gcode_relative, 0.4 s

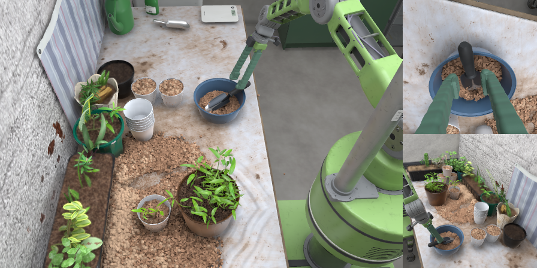R 699 340 160, -12 34 -93, -94 -34 -1, 43. Camera -461 540 1263, 62 -2 -79, -3 -100 0

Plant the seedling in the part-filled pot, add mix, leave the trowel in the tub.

G91 G1 X1.6 Y-3.6 Z61.6 A-0.1 B0.2 C-0.1 S69.6
